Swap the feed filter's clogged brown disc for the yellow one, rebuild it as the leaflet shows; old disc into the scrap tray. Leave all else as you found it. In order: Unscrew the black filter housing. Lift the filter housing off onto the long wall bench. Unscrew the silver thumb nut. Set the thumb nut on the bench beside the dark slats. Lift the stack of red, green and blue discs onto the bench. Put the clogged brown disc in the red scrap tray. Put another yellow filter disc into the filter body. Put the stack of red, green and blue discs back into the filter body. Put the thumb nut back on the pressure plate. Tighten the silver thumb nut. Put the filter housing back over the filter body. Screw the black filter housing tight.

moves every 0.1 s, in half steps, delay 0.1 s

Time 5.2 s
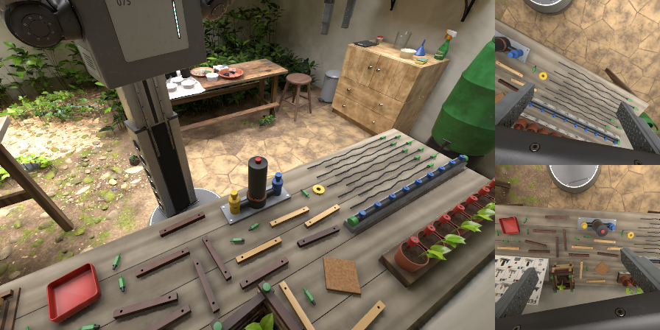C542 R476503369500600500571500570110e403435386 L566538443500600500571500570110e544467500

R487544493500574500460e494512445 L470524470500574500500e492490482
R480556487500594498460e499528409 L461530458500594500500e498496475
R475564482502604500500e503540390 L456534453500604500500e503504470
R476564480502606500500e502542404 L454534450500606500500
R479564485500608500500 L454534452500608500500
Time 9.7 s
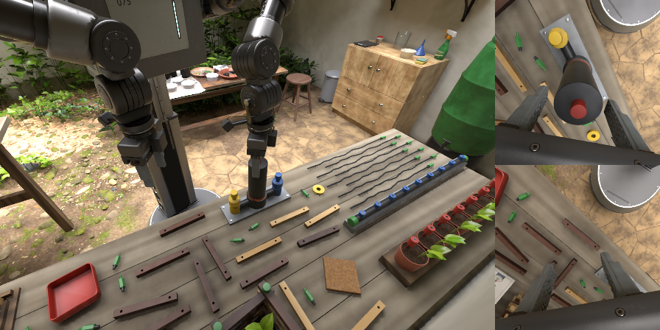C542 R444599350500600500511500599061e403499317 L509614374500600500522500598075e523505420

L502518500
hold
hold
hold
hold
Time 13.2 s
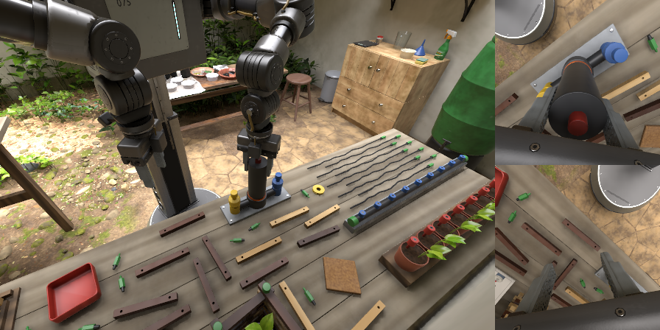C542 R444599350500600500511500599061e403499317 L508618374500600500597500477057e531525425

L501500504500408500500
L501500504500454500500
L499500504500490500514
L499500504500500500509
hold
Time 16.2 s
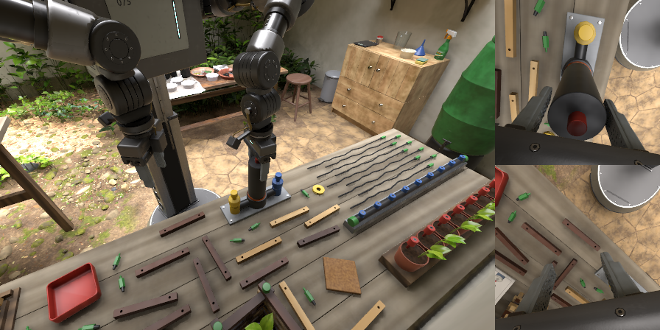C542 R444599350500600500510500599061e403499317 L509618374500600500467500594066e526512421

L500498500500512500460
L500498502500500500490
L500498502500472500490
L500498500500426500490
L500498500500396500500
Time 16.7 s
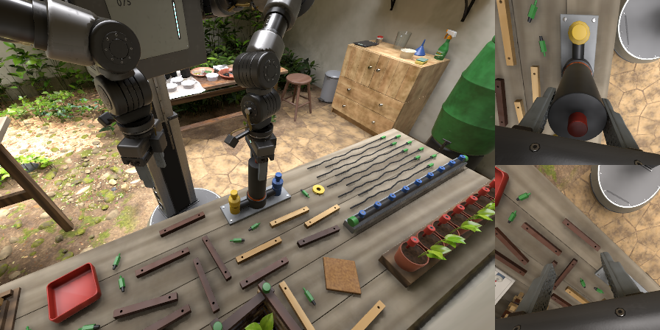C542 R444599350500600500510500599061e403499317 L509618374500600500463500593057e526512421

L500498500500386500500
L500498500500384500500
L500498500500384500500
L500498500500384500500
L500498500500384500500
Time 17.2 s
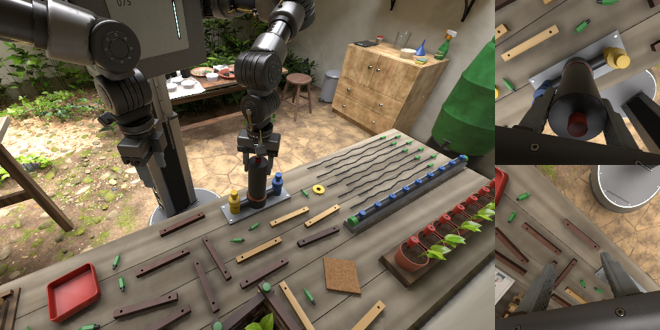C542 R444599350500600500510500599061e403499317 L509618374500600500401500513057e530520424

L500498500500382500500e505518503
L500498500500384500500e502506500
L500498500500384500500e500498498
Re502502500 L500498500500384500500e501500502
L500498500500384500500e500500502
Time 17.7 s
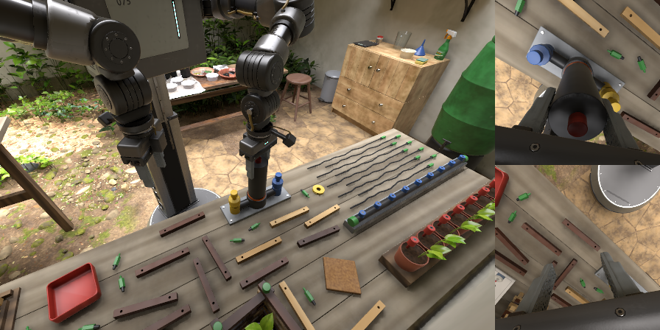C542 R444599350500600500511500599061e403499316 L508618374500600500443500418057e531524425

L500498500500384500500e500498498
Re500498500 L500498500500382500500e502496500
Re502498500 L500498500500384500500e500494500
L500498500500384500500e500500500
L502498500500384500500e502498499
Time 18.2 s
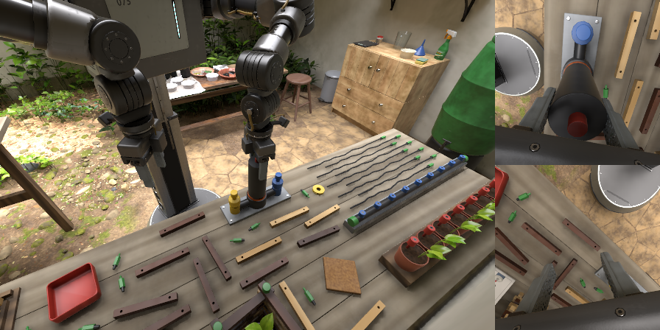C542 R444599350500600500510500599061e403499317 L508618374500600500546500411057e531524424

L501498502500384500500e503504503
L500498502500384500500e501500502
L500498502500382500500e502502499
L500498502500384500500e500496498
L500498502500408500500
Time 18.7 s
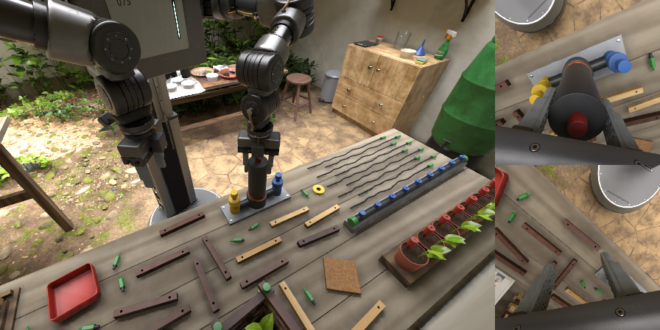C542 R444599350500600500511500599061e403499317 L509618374500600500600500499057e531525425

L500498502500456500500
L500498502500488500500
hold
hold
L500498502500502500514
L500498502500502500509
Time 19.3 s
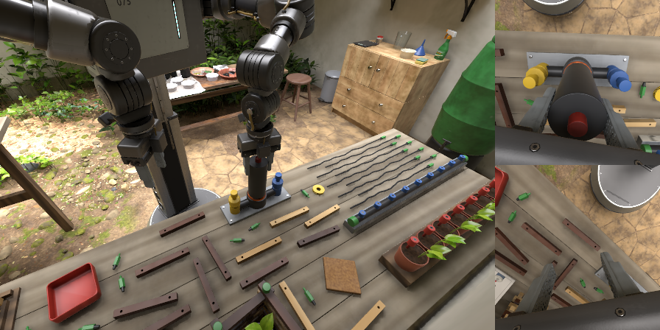C542 R444599350500600500511500599061e403499316 L509618374500600500595500530057e532525425

L500498502500500500500
hold
L500500500
hold
L500500500500526500500
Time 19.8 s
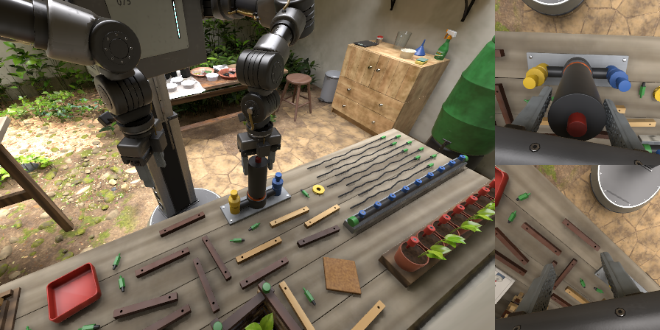C542 R444599350500600500510500599061e403499316 L509618374500600500596500530066e532525425

L500500500500572500500
L500500500500604500500e496470493
L500498500500616500500
L500498500500618500500
L500500500500616500500e489470493
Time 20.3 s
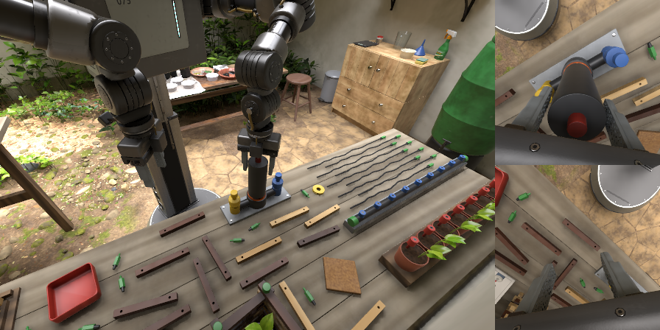C542 R444599350500600500510500599061e403499316 L509618374500600500593500463066e530520424

L500500500498614500500
L500500502500616500500
L500498502500616500500
L500498500500618500500
L500500500500618500500e498494500
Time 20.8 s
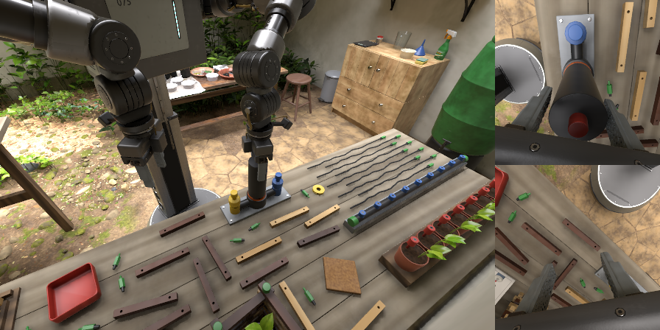C542 R444599350500600500511500599061e403499317 L509618374500600500511500401066e527513422

L500500500500614500500
L502500500500616500500e500500500
L500498500500616500500e505504503
L500500502500616500500
L500500500500616500500e500498500
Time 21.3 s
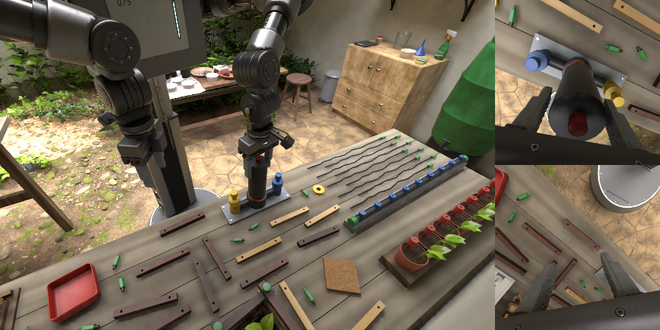C542 R444599350500600500510500599061e403499317 L509618374500600500417500444066e526512421

L500500500500616500500e505506503
L500500500500616500500e505506503
L500500500500616500500e500500500
L500500500500616500500e500500500
L500500500500616500500
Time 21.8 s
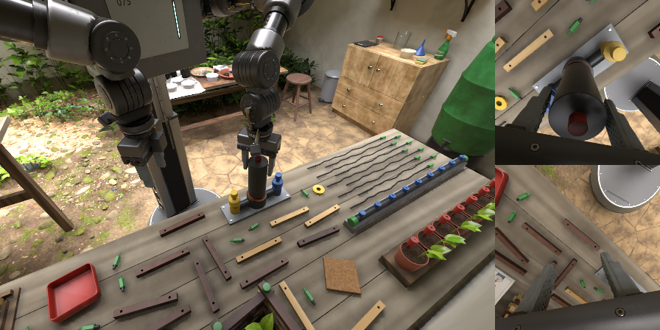C542 R444599350500600500510500599061e403499317 L509618374500600500412500548066e526512421

L500498500500616502500e498494500
L500498500500588500460
L500500502500544500460
L500500502500512500460
L500500502500500500460
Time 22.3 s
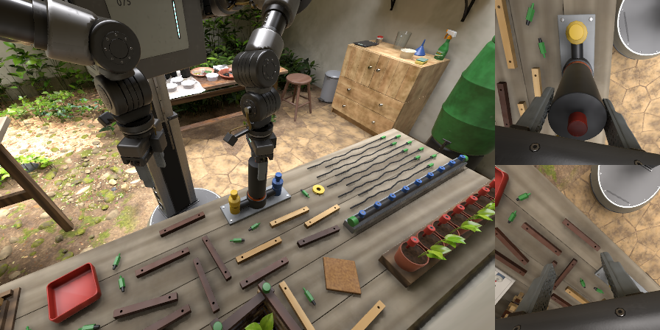C542 R444599350500600500511500599061e403499317 L509618374500600500477500597057e525510421

L500500502500500500490
L500500502500500500490
L500500502500474500490
L500500500500426500500
L500500500500394500500
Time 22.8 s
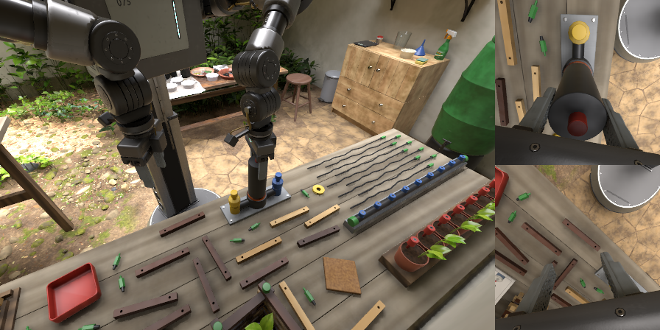C542 R444599350500600500511500599061e403499317 L509618374500600500464500593057e526511421

L500500500500384500500
L500500500500384500500
L500500500500384500500
L500500500500384502500
L500500500500384500500
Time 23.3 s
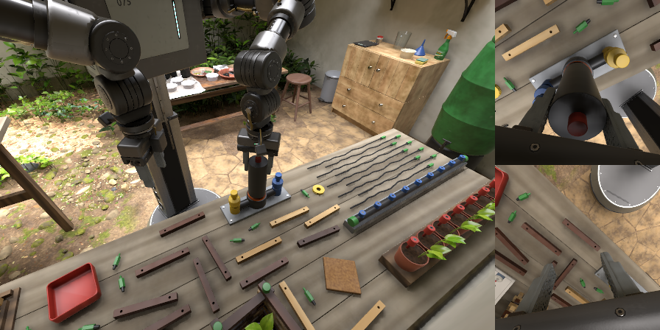C542 R444599350500600500510500599061e403499317 L509618374500600500401500512057e530519423

L500500500500384500500
Re502500500 L500500500500382500500e505510505
Re502502500 L500500500500382500500e503500503
Re500500500 L500500500500384500500e501498502
L500500500500386500500e500500502
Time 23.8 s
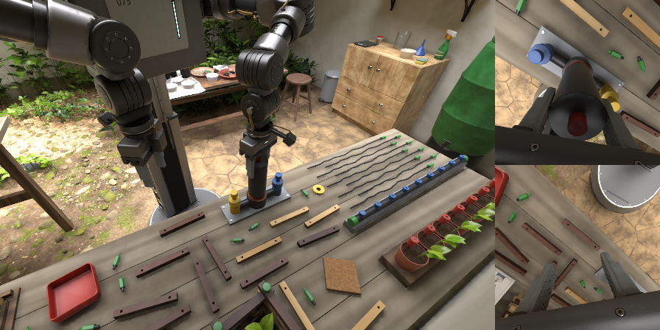C542 R444599350500600500510500599061e403499316 L508617374500600500443500418057e531524425

L500500500500384500500e500500500
L502500500500382500500e502496499
L502500500500382500500e502500500
L502500500500384500500e504498499
L502500500500384500500e500496500
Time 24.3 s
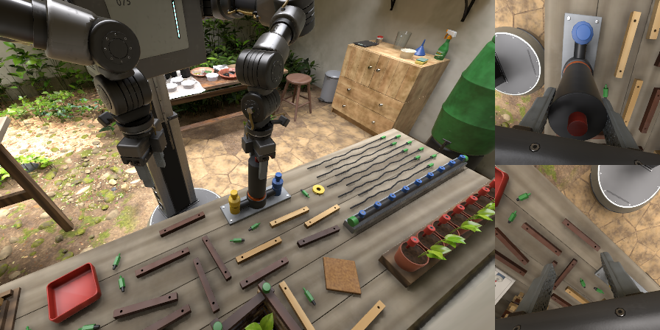C542 R444599350500600500510500599061e403499317 L508617374500600500546500411057e531524425

L501500502500384500500e502498500
Re500502500 L501500502500384500500e500498500
L501500502500384500500e504502501
L500500502500384500500e502504500
L500500502500410500500e500500500
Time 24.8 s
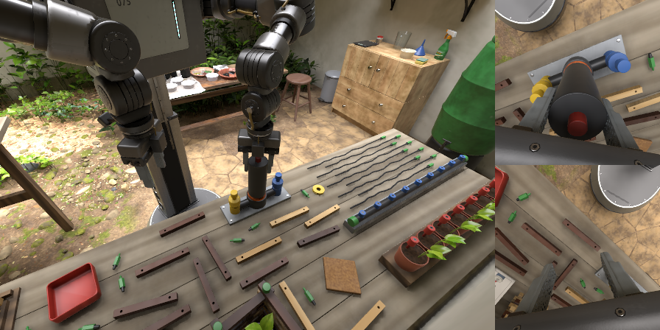C542 R444599350500600500511500599061e403500316 L509617374500600500600500499057e531523425

L500500502500454500500
L500500502500488500514
L500500502500500500509
hold
hold
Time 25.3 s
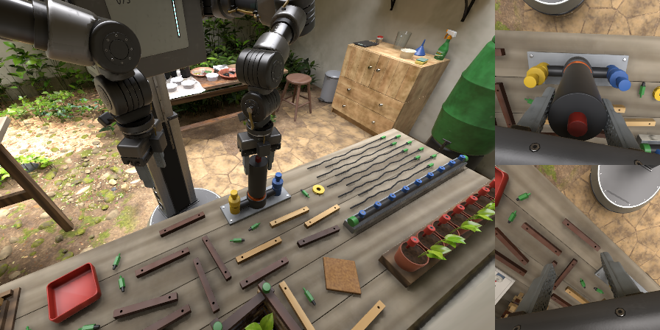C542 R444599350500600500510500599061e403499316 L509617374500600500595500530067e531523425

hold
hold
L500500498500526500500
L500500500500572500500
L500500500500604500500e493474494
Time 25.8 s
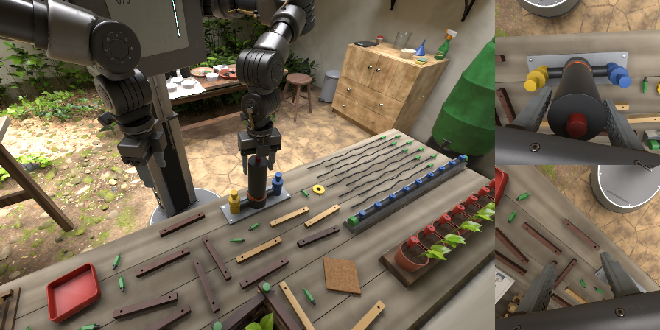C542 R444599350500600500510500599061e403499316 L509617374500600500599500515066e531523425

L500500502500616500500
L500498500500618500500e489464493
L500498500500616500500
L500500500500616500500
L500500500500616500500
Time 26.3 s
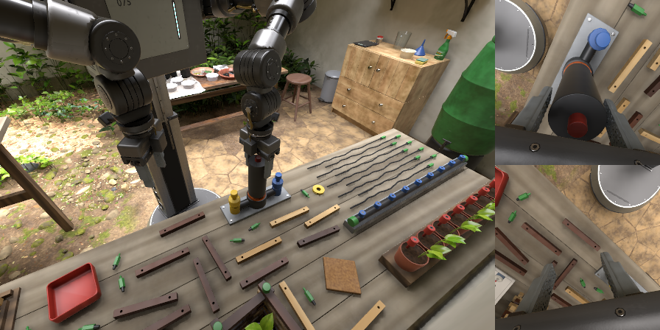C542 R444599350500600500511500599061e403500316 L508617374500600500561500420066e528515423

L500498500498616500500
L500498502498616500500e498492500
L500500500500616500500
L500500500500614500500e497500497
L500498500500616500500e500500500
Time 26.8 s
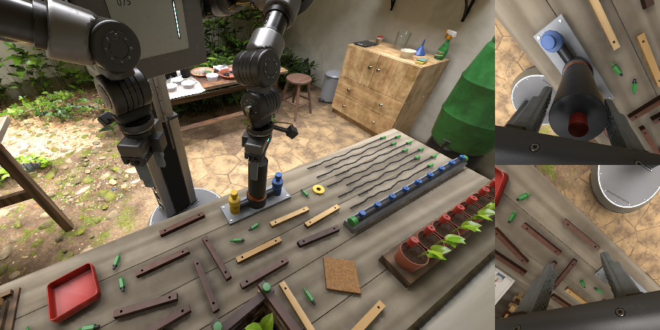C542 R444599350500600500510500599061e403500316 L509617374500600500458500409066e526511421

L500500502500616500500e500500500
L500500500500616500500e500500500
L500500500500618500500e505504503
L502500500500618500500e500500500
L500500500498616500500e500498500
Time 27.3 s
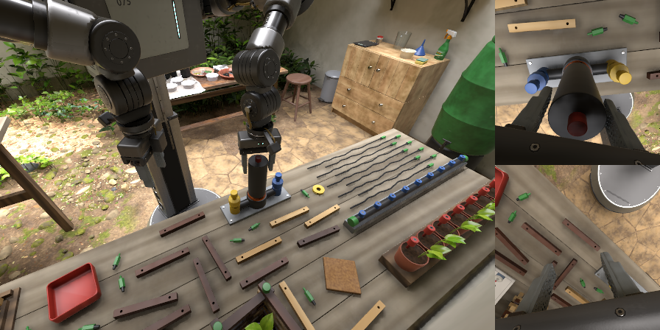C542 R444599350500600500510500599061e403500316 L509617374500600500400500495066e526511421

L500500500498616500500e498494500
L500500502500616500500e500500500
L500500500500616500500e502506500
L500500500500616500500e502506500
L502500500500590500500e502506500
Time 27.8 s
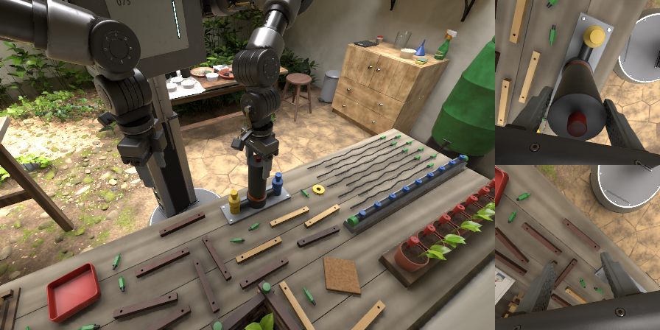C542 R444599350500600500510500599061e403500316 L509617374500600500449500586066e526511421

L500498500500544500500
hold
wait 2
L500500500500500500460
L500500500500500500460
L500500502500500500460
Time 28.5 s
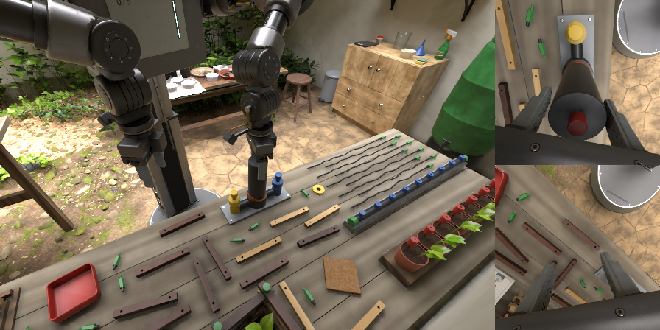C542 R444599350500600500510500599061e403500316 L509617374500600500477500597066e526512422

L500500502500500500460
L500500502500500500490
L500500502500500500490
L500500502500474500490
L500500502500428500500
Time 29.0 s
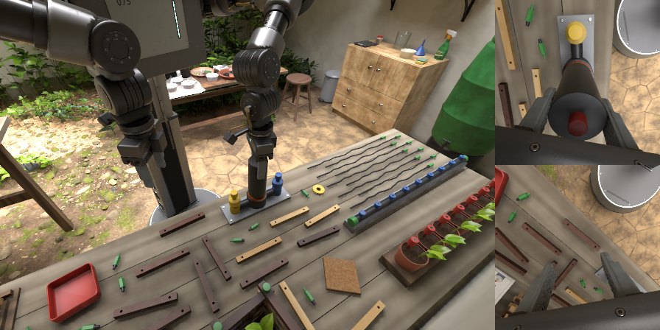C542 R444599350500600500510500599061e403500316 L509617374500600500475500597057e527511422

L500500500500396500500
L500500500500384500500
L500500500500382500500
L500500500500384500500
L500500500500384500500
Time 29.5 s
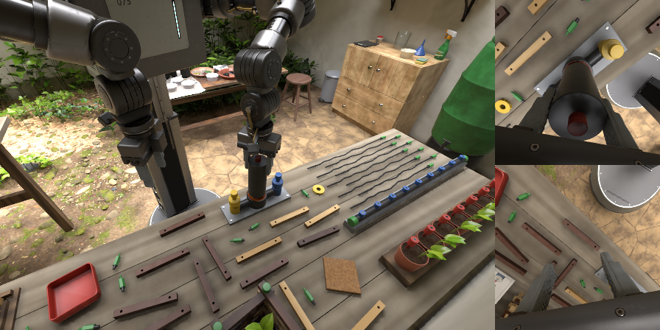C542 R444599350500600500510500599061e403500316 L509617374500600500406500534057e530518423

L500500500500384500500
Re500500500 L500500500500384500500e505510505
Re500500500 L500500500500382500500e503502503
Re500498500 L500500500500382500500e501498502
Re500498500 L500500500500386500500e501498502
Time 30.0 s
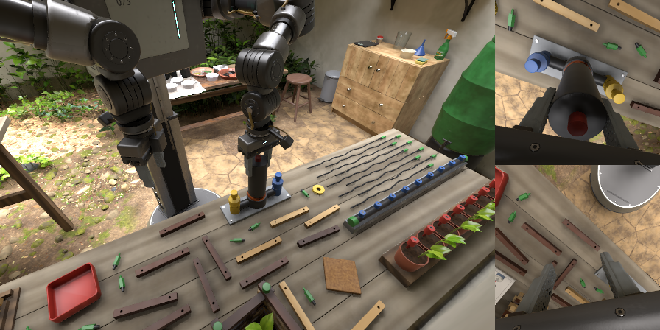C542 R444599350500600500511500599061e403500316 L508617374500600500427500432057e531523425

Re500498500 L500500500500386500500e502498500
L502500500500384500500e502500500
L502500500500382500500e501502502
L502500500500382500500e502498500
L502500500500382500500e502500500
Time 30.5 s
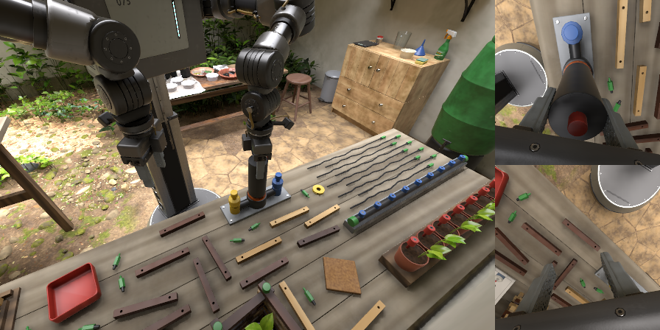C542 R444599350500600500510500599061e403499317 L508617374500600500526500403057e531523425

L502498500500384500500e502498500
Re502500500 L501496502500384500500e500494500
L501496502500386500500e501496502
Re500502500 L501494502500384500500e500492500
L500492502500384500500
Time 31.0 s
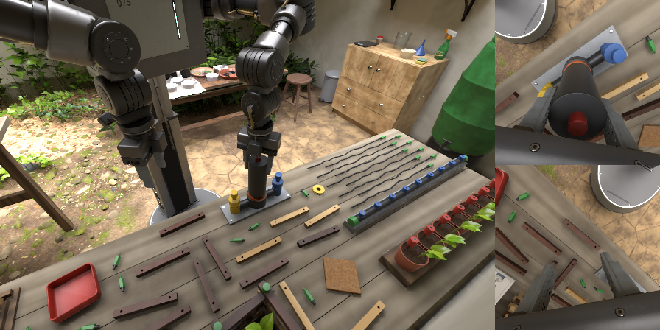C542 R444599350500600500511500599061e403499317 L509617374500600500597500477057e532523425

L500494500500408500500e502506500
L500500500500456500500
hold
hold
L500498500500500500500
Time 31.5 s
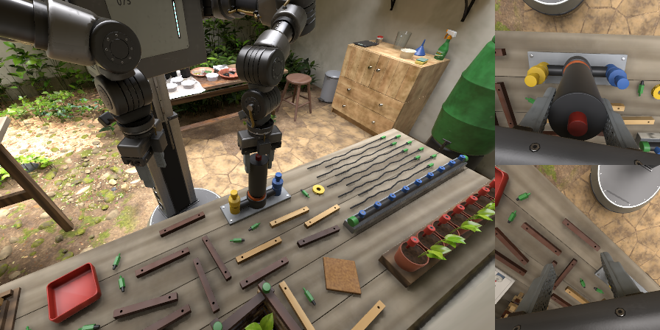C542 R444599350500600500510500599061e403499316 L509616374500600500596500529057e532523425

L500490502
L500474502e498466500
L500454500e494446499
L498436500
L498418501
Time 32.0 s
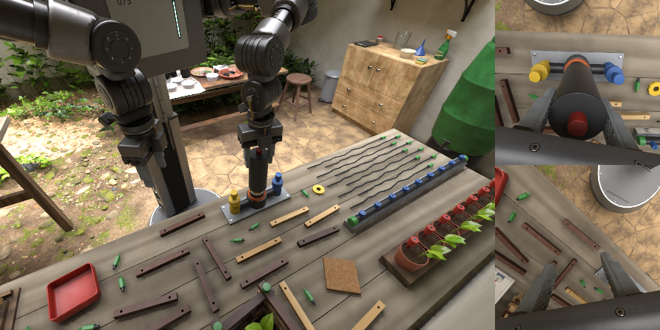C542 R444599350500600500510500599061e403499316 L509609374500600500596500529057e532517425

L500398500e493416511
L510400509502514500500e494406519
L521414523502540500500
R507500504500502500500 L538446538500568500500
R524500510 L552486549500592500500
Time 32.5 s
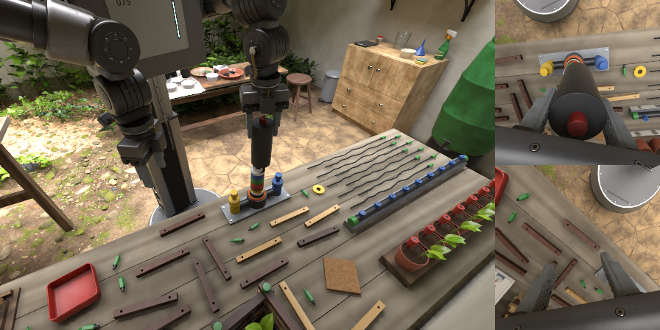C542 R444599350500600500511500599061e403499316 L511585377500600500600500509057e532497430

R549502520500504500500 L561514555500602500500e537482552
R571504529500508500500 L563522558500606500500e535484551
R588506537500508500500 L561522557500606500500e533488551
R601506542500508500500 L557522556500606500500e531492550
R609506544498510500500 L553528553500608500500e528496546
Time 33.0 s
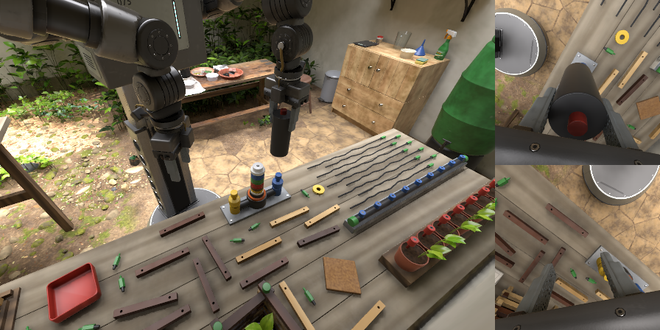C542 R461600357499600501516500599061e417500322 L527589392500600500565500424057e541492444

R609506544498512500500 L550536549500606500500e532516540
R609506544500510498500 L542552541500608498500e535544533
R609506544500510498500 L532570530500606498500e530560519
R602506540500510498500 L520588519500604500500e520564503
R590504535500508498500 L508600508500598500500e514576491
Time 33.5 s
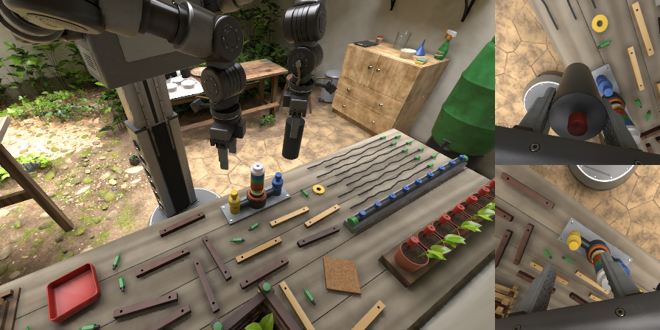C542 R491602369499600500526500597061e442504339 L538603403500600500471500404057e550499454

R571504529500506498500 L500602502498590500500e511588488
R547502519498504500500 L496594499498580500500e503578486
R526502510498504500500 L498578500498564500500e497564487
R509500504500502498500 L498554500500542500500e503552497
L498534500500520500500e502536499
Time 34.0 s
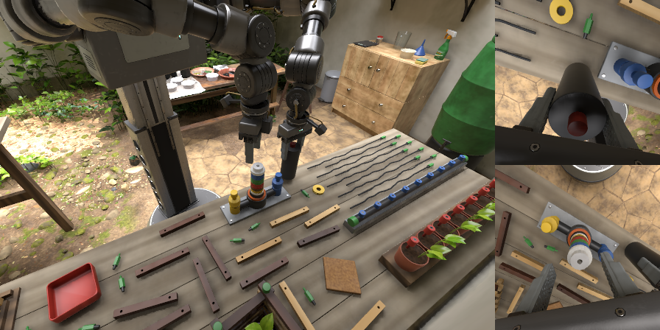C542 R505603375499600500531500595061e453508353 L539628404500600500415500448057e551519451

R499498498 L500526500e500526498
L498518500499502498500
hold
L500502500500500500500
hold
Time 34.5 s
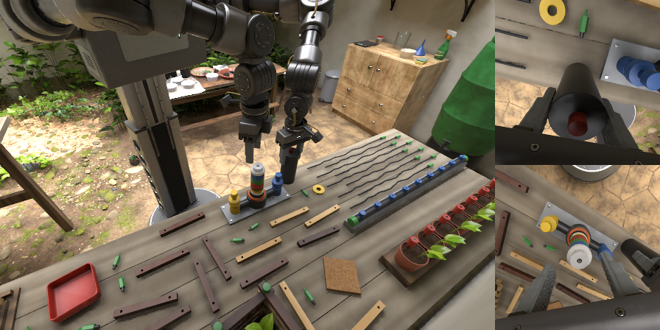C542 R505603375500600500531500595061e453508353 L539633404500600500412500453057e551525450

hold
L500500500
hold
hold
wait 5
L500500500500500500528
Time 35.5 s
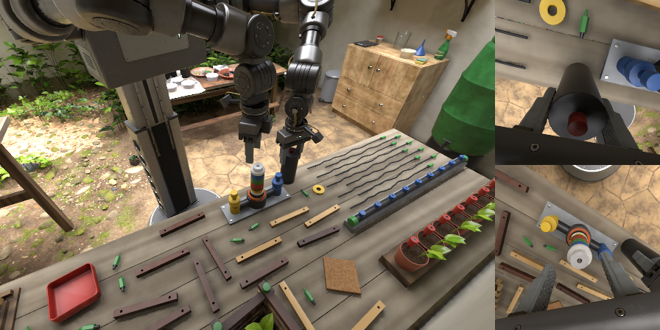C542 R505603375500600500531500595061e453507353 L539633404500600500412500452057e551526450

hold
hold
hold
hold
hold
L500494500
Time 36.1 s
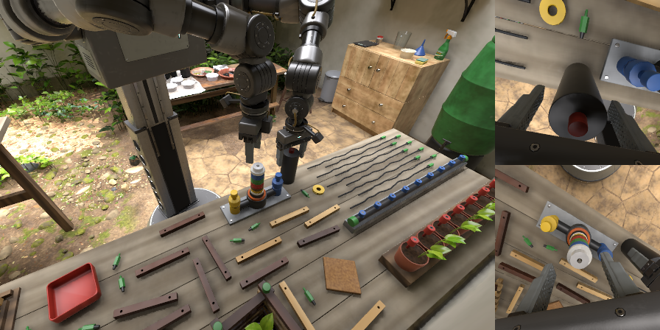C542 R505603375500600500531500595061e453507353 L539633404500600500412500452085e551526450

L500480500
R500502500 L500458500
R507512497 L500430500498502500500
R511522496500500500482 L507412497494506499477
R514530495 L527420488479522491500
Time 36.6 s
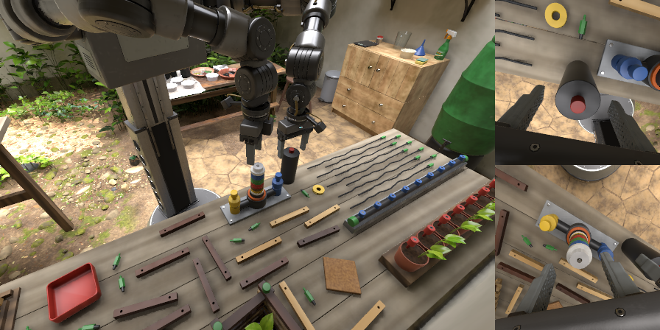C542 R506604375500600500531500595061e454508353 L539621403500600499411500454085e552519452

R515534495 L551440477466538486500
R511532498498498500500 L562458473458546486500
R506528501 L560468473455544490500
R502524500500498500500 L543478481464534494500e523510579
R500520500500498500460 L528484486476524496500e512504552
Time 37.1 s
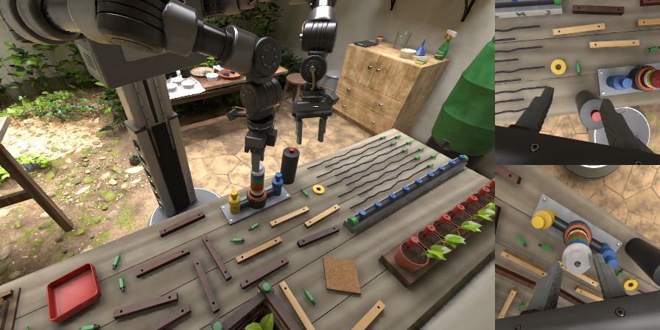C542 R509613374500600500530500595043e456515355 L553608398505594466401500486062e559512472

R499512498500498500460 L512492491488512499500
R498506500500500498468
R498506500500500500500
R498506500500488500500
R498506500500446500500
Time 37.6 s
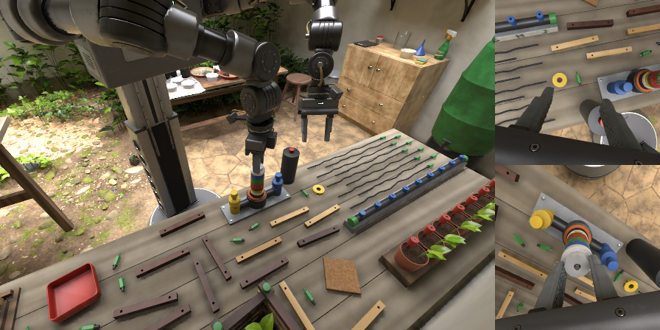C542 R509614374500600500528500596031e457517356 L555606396502591458400500494062e561512479

R498506500500402500500
R498506500500382502500e504488509
R498506500500380502500e501502502
R498506500500380502500e500502500
R499506498500380500500e500502500
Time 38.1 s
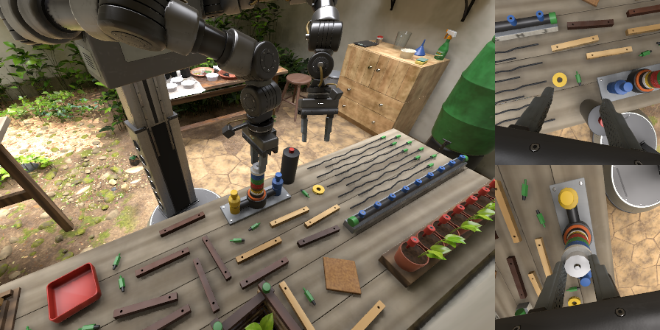C542 R509614374500600500441500581031e457514357 L555607396502591458400500494062e561513479

R499506498500378500500e499502498
R499506498500380500500e500504498
R499506498498378500500e500504498
R499506498498378500500e500504500
R499506498500380500500e500502500
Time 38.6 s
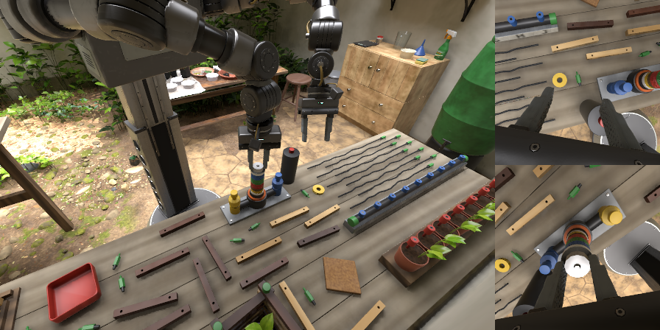C542 R508614374500600500402500482031e457514357 L555606396503591458400500494062e561512479

R500504498500380500500e500500500
R500504498500380500500e500502500
R500504498500380500500e500502500
R500504498500378500500e499506496
R500504498500380500500
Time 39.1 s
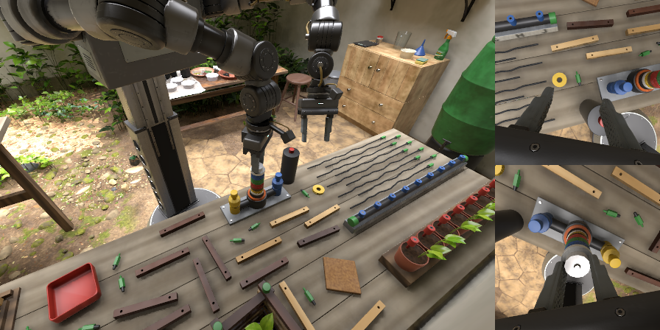C542 R508614374500600500472500404031e457514357 L555606396502591458400500494062e561513479

R500504498500380500500e501500502
R502504499500380500500e499506498
R502504500500380500500e499512496
R502504500500380500500e500502500
R500504500500380500500e500500500
